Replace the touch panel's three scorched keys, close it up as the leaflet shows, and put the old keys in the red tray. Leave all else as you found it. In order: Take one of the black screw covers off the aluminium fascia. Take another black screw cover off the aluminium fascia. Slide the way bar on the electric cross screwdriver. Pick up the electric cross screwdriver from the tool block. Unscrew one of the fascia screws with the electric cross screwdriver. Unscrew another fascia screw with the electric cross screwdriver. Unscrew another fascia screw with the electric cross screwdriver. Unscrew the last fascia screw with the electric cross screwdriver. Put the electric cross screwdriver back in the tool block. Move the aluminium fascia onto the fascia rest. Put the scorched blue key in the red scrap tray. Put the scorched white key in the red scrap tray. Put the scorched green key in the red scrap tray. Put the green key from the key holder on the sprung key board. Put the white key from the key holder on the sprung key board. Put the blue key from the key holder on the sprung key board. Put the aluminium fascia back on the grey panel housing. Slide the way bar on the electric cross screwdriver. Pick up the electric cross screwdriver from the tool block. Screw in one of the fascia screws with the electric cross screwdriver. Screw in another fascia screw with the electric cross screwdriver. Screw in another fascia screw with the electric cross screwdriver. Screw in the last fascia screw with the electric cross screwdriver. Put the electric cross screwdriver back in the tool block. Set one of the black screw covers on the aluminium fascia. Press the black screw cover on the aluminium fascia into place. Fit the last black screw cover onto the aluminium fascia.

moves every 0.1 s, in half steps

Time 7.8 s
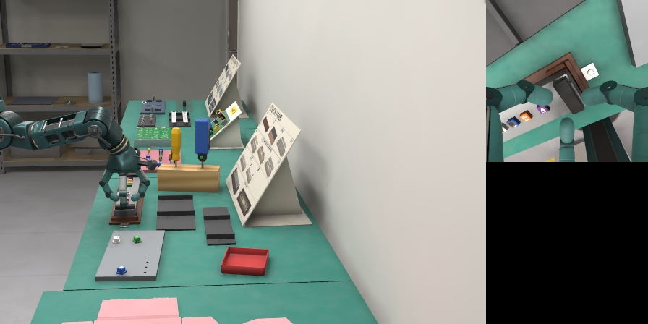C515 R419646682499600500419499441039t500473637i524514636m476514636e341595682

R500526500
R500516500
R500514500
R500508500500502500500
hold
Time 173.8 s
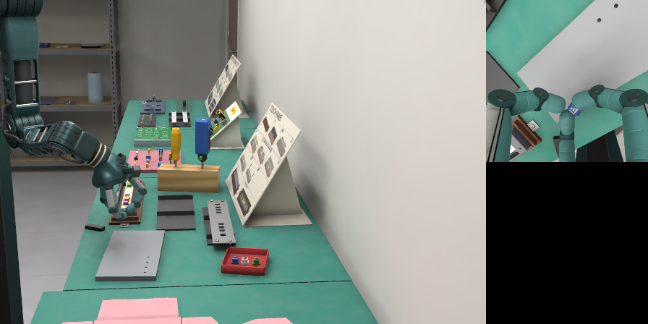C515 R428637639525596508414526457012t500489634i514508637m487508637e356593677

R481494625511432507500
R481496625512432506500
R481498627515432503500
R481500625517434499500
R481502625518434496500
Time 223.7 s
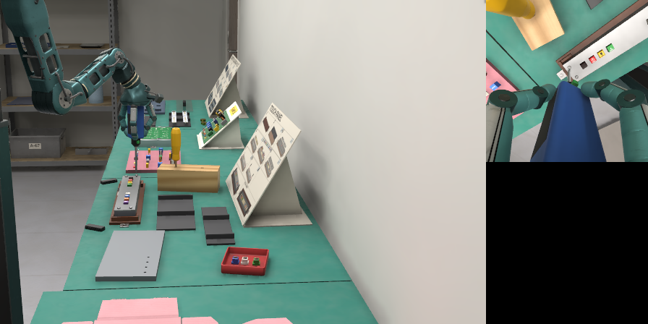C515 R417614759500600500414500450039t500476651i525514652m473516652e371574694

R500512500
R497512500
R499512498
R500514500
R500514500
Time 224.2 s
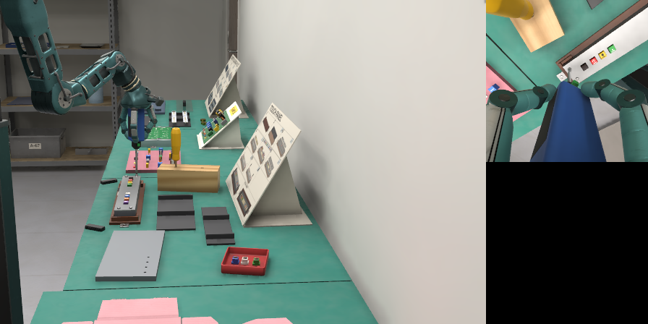C515 R417616759500600500413500450039t500477651i525514652m473516652e371574694

hold
hold
hold
hold
hold
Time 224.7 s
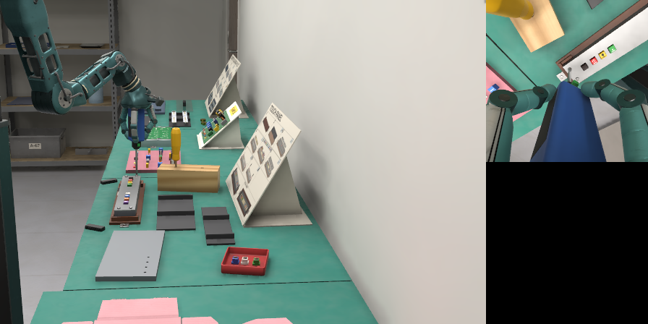C515 R417616759500600500413500450039t500477651i525514652m473516652e372574695

hold
hold
hold
hold
R500514500
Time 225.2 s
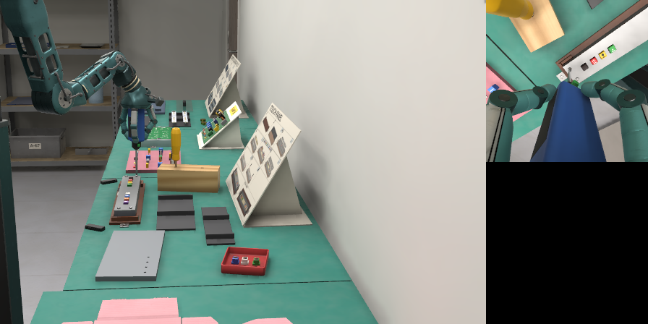C515 R417616759500600500413499450039t500477651i525514652m473516652e372574695

hold
hold
R499514498
R499516498
hold
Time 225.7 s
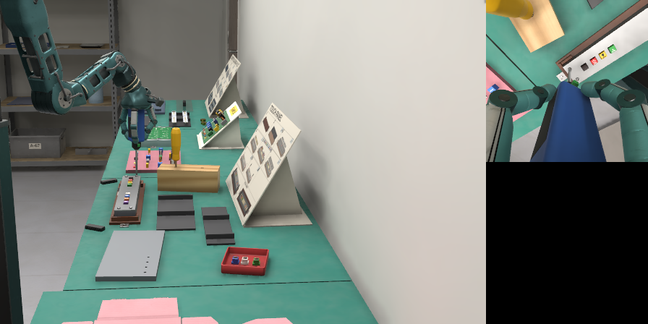C515 R417616759500600500413500450039t500477651i525514652m473516652e371574694

hold
R500516500
hold
R502516499
R500518497
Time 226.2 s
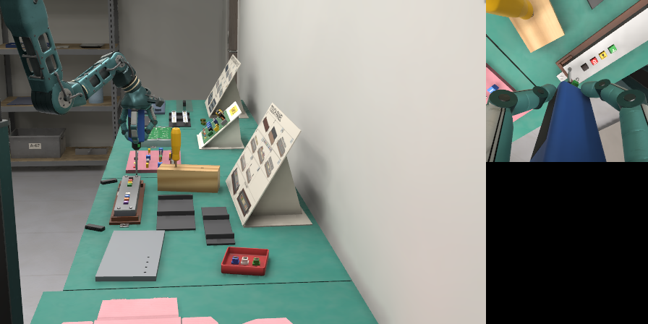C515 R417616759500600500413500450039t500477651i525514652m473516652e372574695

hold
R499518498
hold
hold
hold
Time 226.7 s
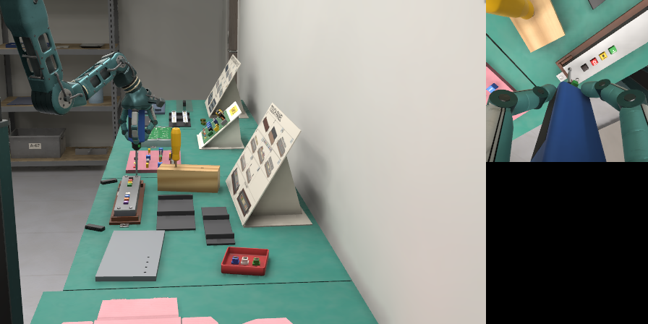C515 R417616759499600500414499449039t500477651i525514652m473515652e372574694

hold
hold
hold
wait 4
R500512500500502500500
R500506500500498500500
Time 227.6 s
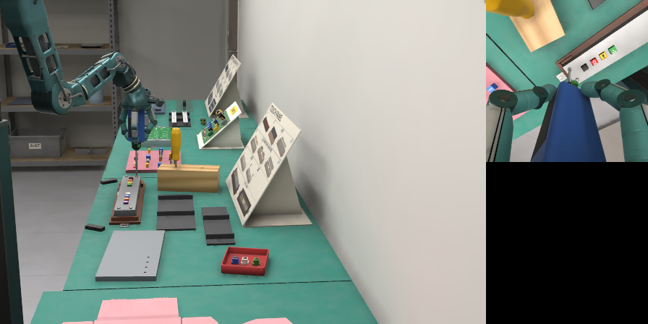C515 R417616759499600500414499448039t500477651i525514652m473516652e372574694

R500502500502492499500
R500498500502488499500
R500490500
R502480503
R513480513503500498500
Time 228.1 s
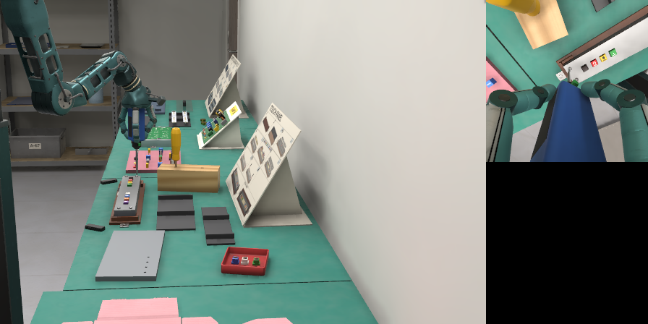C515 R417615760500600500418500443039t500476651i525514652m473516652e372575694

R526484526505502496500
R549484548511506494500
R569478568514510492500
R588476576514514492500
R600474571511516491500
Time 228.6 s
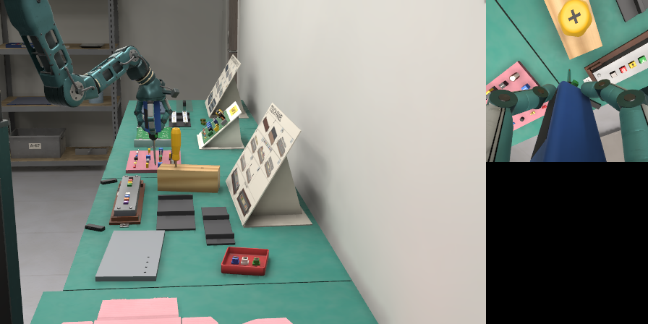C515 R431610773505600508415508449039t500476651i525514652m473516652e379570704

R614472544508522494500
R621472508506530495500
R623474471503538498500
R617476445500542500500
R598482427497544505500
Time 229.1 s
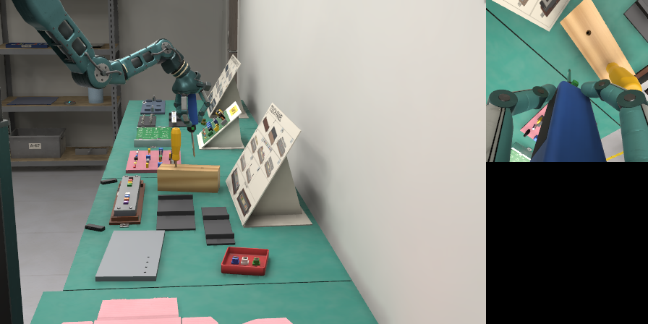C515 R461605773510599509404512474039t500476651i525514652m473516652e395558714

R573490422495546509500
R535500431491544515500
R507504448490536516500
R493502472492520512500
hold
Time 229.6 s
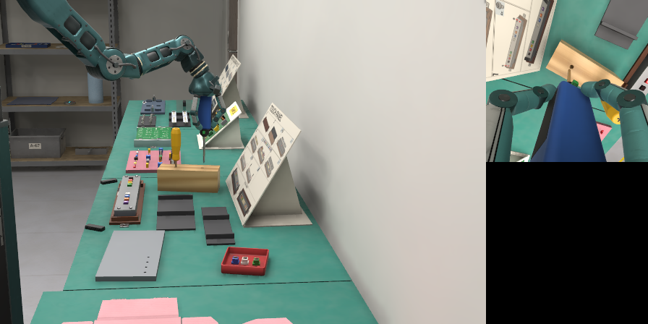C515 R470605758500600501400500506039t500476651i525514652m473516652e404553714

R497498500
R498498501500500500500
R500498500
R499500498
R498512497
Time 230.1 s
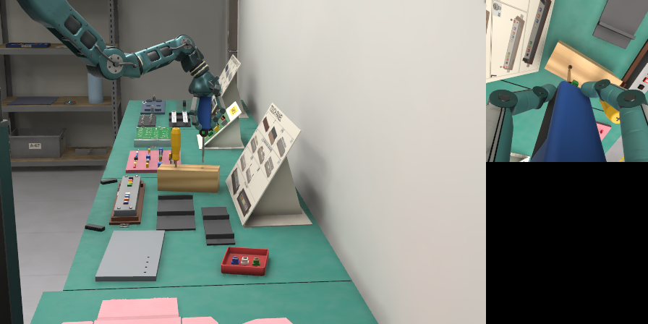C515 R470605758500600500400500507039t500476651i525514652m473516652e404553714

R495524497
R496536498
R497544500
R499550498
R500550500
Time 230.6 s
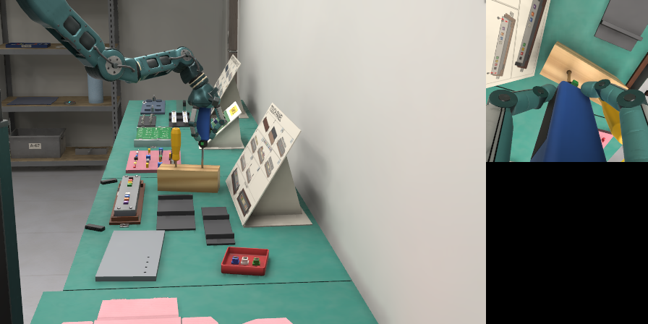C515 R469615757500600500400500506039t500476651i525514652m473516652e403554713

R500542500
R500534500
R499524498
R499516498
R500510500
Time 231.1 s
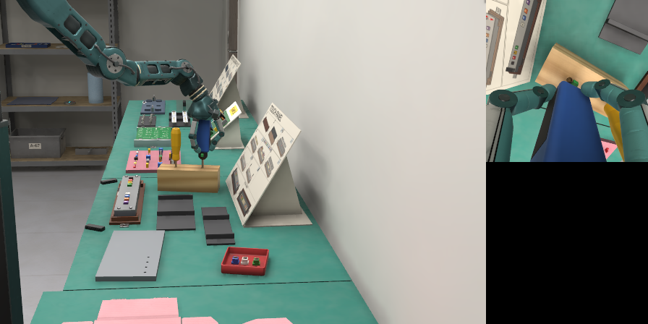C515 R469623757500600500400500506039t500476651i525514652m473516652e404553714

hold
R500500500
hold
R500502500t500522489i470483482m530482483
Rt500508497i489494496m511493496
Rt500499500i500500501m500500501
Rt500499500i501500500m499500500
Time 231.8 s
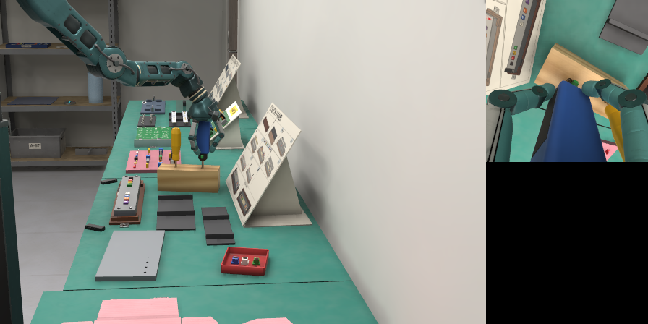C515 R469624757500600500400500506043t500475652i527515653m471517653e404553714

Rt500499500i501500500m499500500
Rt500498499i501501499m499501499
Rt500492500i504502499m496502499
Rt500486500i510506499m490506499
Rt500482501i513508500m487508500
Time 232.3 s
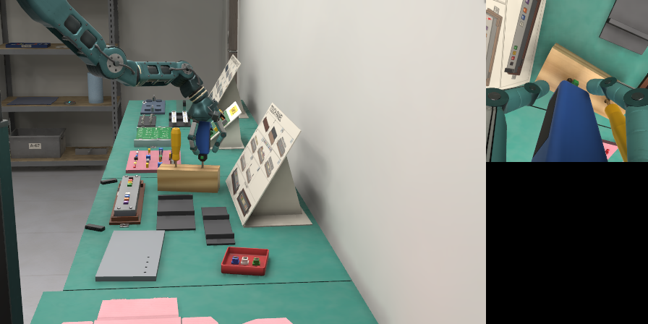C515 R469624757500600500400500506061t500463652i534519652m465520652e404553714

Ri510506501m491505501
Rm497502501
Ri501501500
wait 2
R500478500
R500454500t500499500
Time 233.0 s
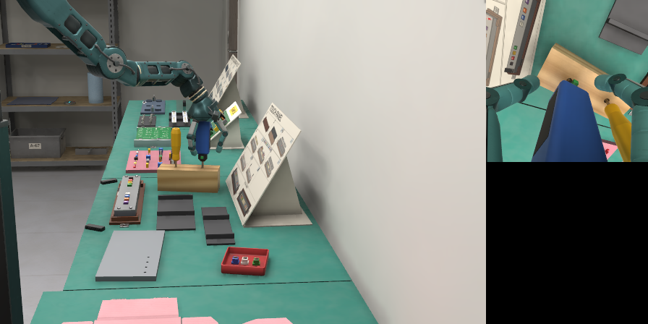C515 R469623757500600500400500507077t500454652i540523653m459524653e404553714

R500426500
R499412498
R500404500
R500408500
R500422500
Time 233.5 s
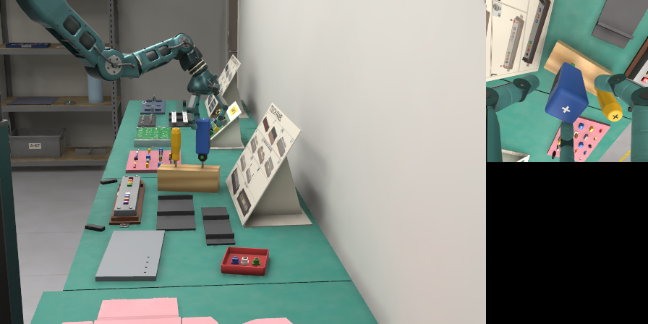C515 R469601757500600501400500506078t500453652i540523653m459524653e403554714

R500444500
R502470499
R502488499
hold
R500500500
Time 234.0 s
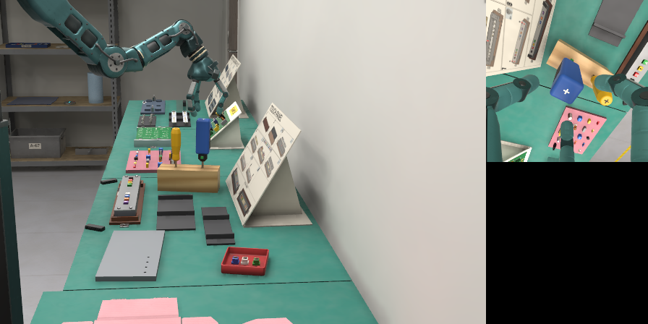C515 R469593757500600500400500506078t500453652i540523653m459524653e405552715

hold
Rt500495502i505503501m495503501
Rt500482503i515509502m485509502
Rt500475502i526515501m475514501
R500500500t500472499i526515499m474515499
Ri518510497m482510497
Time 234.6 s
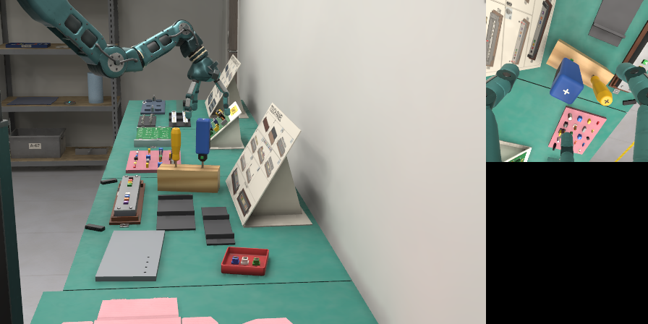C515 R469594757500600500400500506139t500423654i568539654m432539654e405552715

Rt500487498i509505498
Rt500494498
Rt500497499
R497498500t500507500i497498500m502499500
R482488506t500514500i492495500m508496500
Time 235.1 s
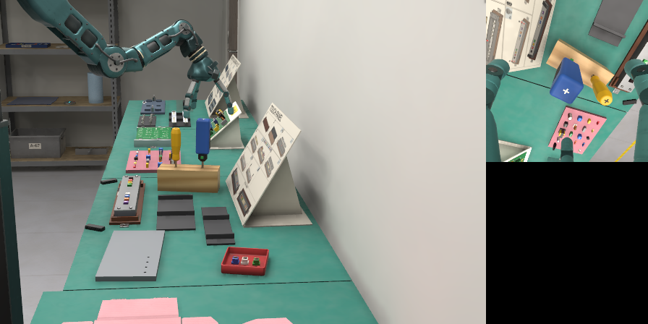C515 R468593757500600500400500507147t500419653i571541653m429541653e405552715

R464478516i490494500m511494500
R434486532500496500500t500509500i490494500m510494500
R408502545500494500500t500505500i490494500m510494500
R391524553498494501500t500505500i490494500m510494500
R389540553498494501500t500505500i490494500m510494500
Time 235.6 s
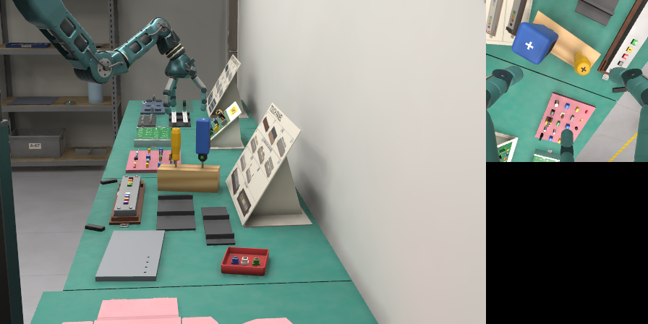C515 R448594768500600500400500503112t500433653i555532653m446531653e395556717

R388554546498492501500t500506500i490494500m510494500
R391560536500492500500t500507500i490494500m510494500
R391568523501492502500t500508500i490494500m510494500
R392574515501494502500t500508500i490494498m510494498
R391578505500494500500t500509500i490494493m510494493
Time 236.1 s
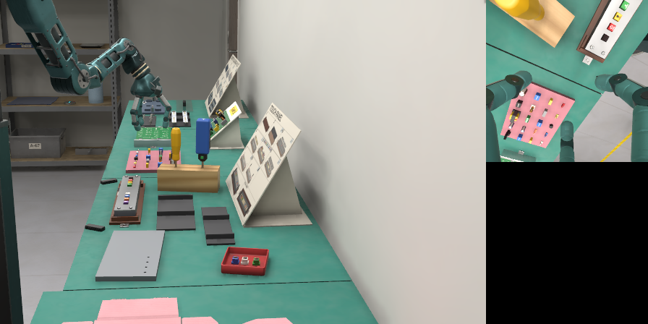C515 R420611775500600500400500496081t500445653i539523652m461523651e379564715

R395580497500494500500t500509499i490494488m510494488
R400588487501492502500t500509499i489494486m511494486
R408590481501494502500t500512493i490494490m509495490
R420592479501494502500t500512490i497498496m503498496
R434590481t500511487i498499499m502499499
